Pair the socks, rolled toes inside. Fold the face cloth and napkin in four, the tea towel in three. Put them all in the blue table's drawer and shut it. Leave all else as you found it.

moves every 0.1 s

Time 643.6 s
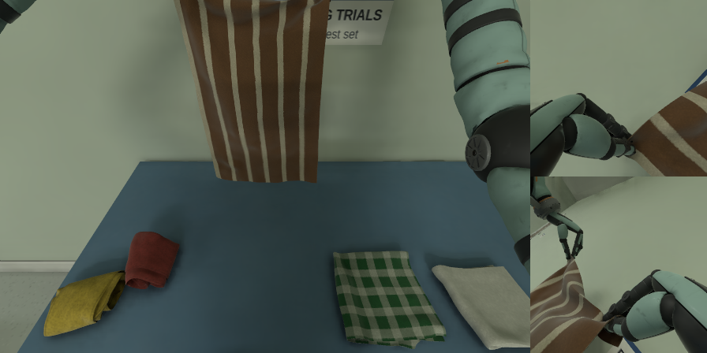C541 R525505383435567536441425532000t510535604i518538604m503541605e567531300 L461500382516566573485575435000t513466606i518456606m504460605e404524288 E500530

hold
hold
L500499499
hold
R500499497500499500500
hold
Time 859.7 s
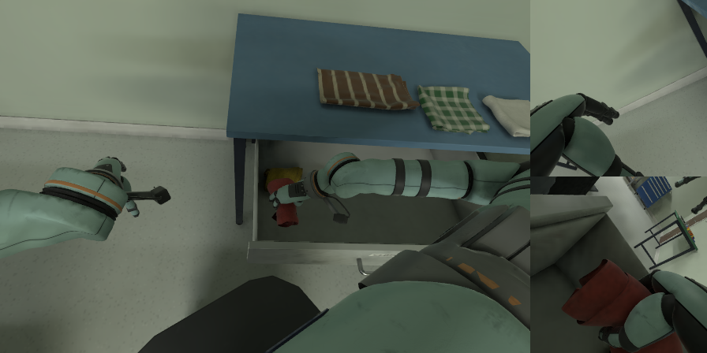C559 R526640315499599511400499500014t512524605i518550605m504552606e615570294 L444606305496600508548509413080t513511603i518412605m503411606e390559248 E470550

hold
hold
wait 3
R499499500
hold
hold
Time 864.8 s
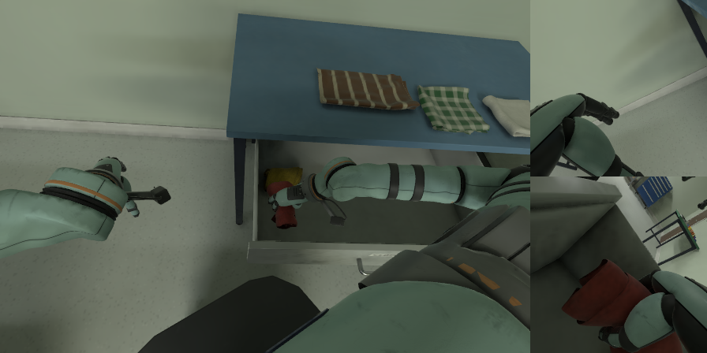C559 R526645315500599511400500500014t512524605i518550605m504552606e614573294 L444606305496600508548509413080t513511603i518412605m503411606e390559248 E470550

R500513498
R500515498
R500515499
R500515499
R500515498
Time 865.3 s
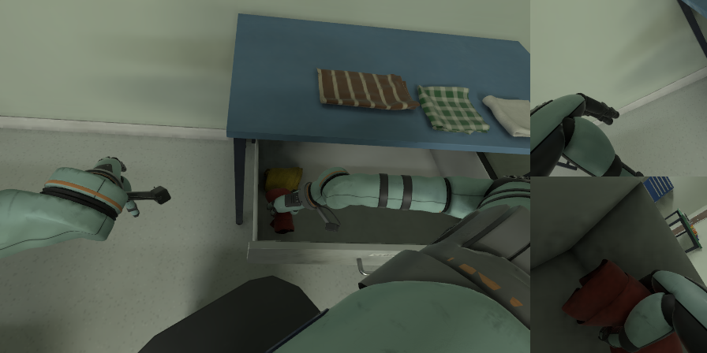C559 R526655315500599511400500500014t512524605i518550605m504552606e612579292 L444606305496600508548509413080t513511603i518412605m503411606e390559248 E470550

R500514498
R500514498
R500513499e496511495
R500509499
R500506499
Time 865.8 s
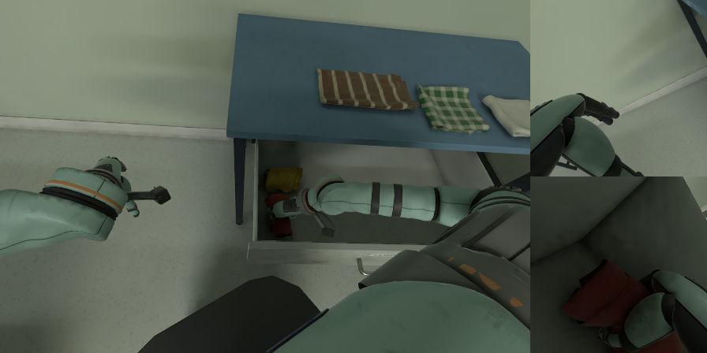C559 R526662314500599511400500500014t512524605i518550605m504552606e610584290 L444606305496600508548509413080t513511603i518412605m503411606e390559248 E470550

hold
R500499499
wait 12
Rt501500501i500503501m500503500
Rt500485502i500518502m500518501
Rt500473500i500531500m500525501
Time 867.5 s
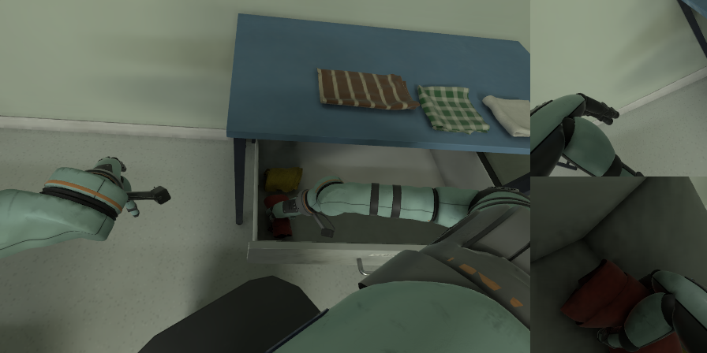C559 R526663314500599512400500500024t512520606i518556607m504557606e610585289 L444606305496600508548509413080t513511603i518412605m503411606e390559248 E470550

Rt500473498i499530498m500527499
Rt501481497m500519498
Rt501491498
Rt500497500i500502500
hold
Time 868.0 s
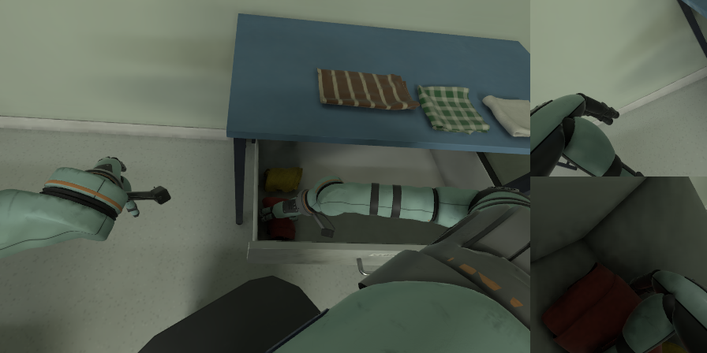C559 R526663314500599512400500500080t513493604i517586605m503585605e610585289 L444606305496600508548509413080t513511603i518412605m503411606e390559248 E470550

hold
hold
hold
hold
hold
R500498499
hold
hold
hold
hold
hold
R500498499
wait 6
R499498499
hold
R500498499
hold
R500498499
hold
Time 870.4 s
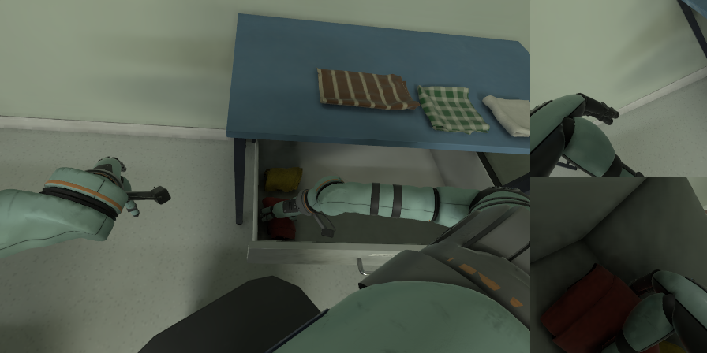C559 R526662314500599512400500500080t512493604i518586605m503586605e610585290 L444606305496600508548509413080t513511603i518412605m503411606e390559248 E470550

hold
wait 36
R500494499t500497499i500503499m500503500
R500490499m500504500
R501486499i500503499
R502482499
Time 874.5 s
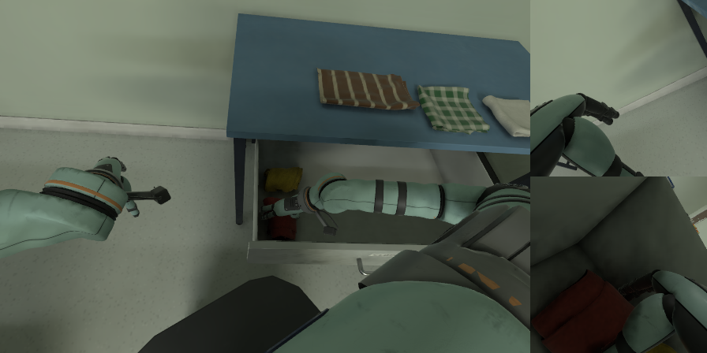C559 R526659314500599512400500500081t512490603i518588604m503589605e611582290 L444606305496600508548509413080t513511603i518412605m503411606e390559248 E470550

R501479499
R500477499
R500477499499500500500
R500478499
R500479500498500500500
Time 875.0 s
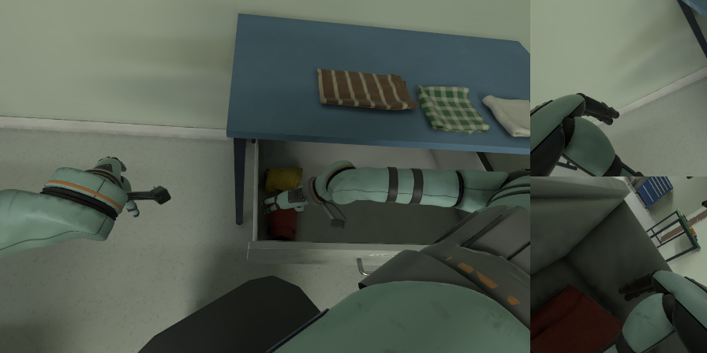C559 R527646314500599510400500500081t512490603i518589604m503589605e614575293 L444606305496600508548509413080t513511603i518412605m503411606e390559248 E470550

R500480500
R500484499499500500500
R500489499499500500500
R500494499
hold
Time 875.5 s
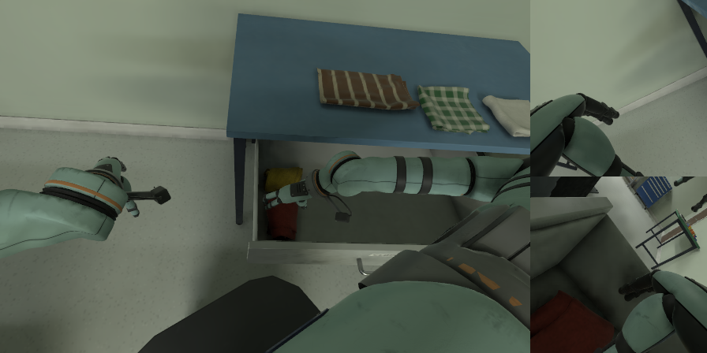C559 R527640315500600508400500500081t512490603i518589604m503589605e615569295 L444606305496600508548509413080t513511603i518412605m503411606e390559248 E470550

hold
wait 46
R500497499t500501500i500499500m500499500 Lt500498501i500501501
R500492501499501500500t500509501i500494501m500494500 L497498499t500490502i500505501m500506500
R500486503498503500500i500493501m500489500 L493496499499500499500m500511500
R499477505498506500500t500507501i500493501m500495500 L488495499497500498500t500495501i500505500
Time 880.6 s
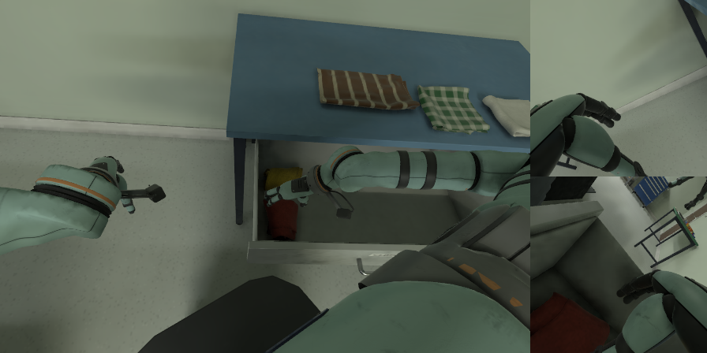C559 R527636316500600506400500504072t513498604i518582605m503582605e615566296 L442605305497600507548507413073t513503605i518417606m503418606e389558247 E470550

R498470507497508500500t500503500i500495500m500495500 L484494500496500498500t500497500i500504500m500504500
R498467509496510501500t500508501i500495501m500499500 L482493501496499498500i500504500m500501500
R498466512496511501500t500501500i500499500m500498500e501478506 L482493501497499498500t500500499i500502500
R497468513497512501500 L482494501498500499500t500500499
R496470514498514500500m500499500 L482494502t500499500i500502500m500502500
